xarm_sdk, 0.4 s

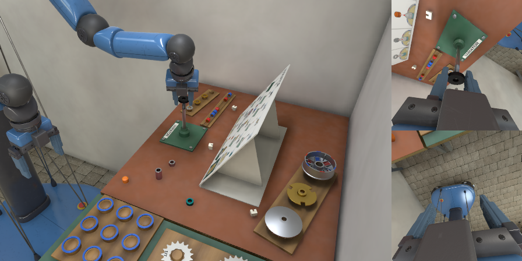R 425 -110 109, 0 0 -100, 0 -100 0, 94. L 619 292 156, -17 30 -94, -87 -50 0, 36. Base. Camera 1098 -417 704, -41 67 -62, 85 53 1
right.set_servo_cartesian([424.6, -110.2, 109.0, -179.9, 0.0, -0.1])
right.set_gripper_position(850)
left.set_servo_cartesian([618.5, 292.2, 156.0, 179.9, 20.2, -60.3])
left.set_gripper_position(323)
base.move(0.0, 0.0, 0.0)

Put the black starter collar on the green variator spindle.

right.set_servo_cartesian([424.5, -110.0, 109.1, -179.9, 0.0, -0.1])
left.set_servo_cartesian([618.5, 292.6, 139.4, 179.9, 20.2, -60.3])
left.set_gripper_position(4)
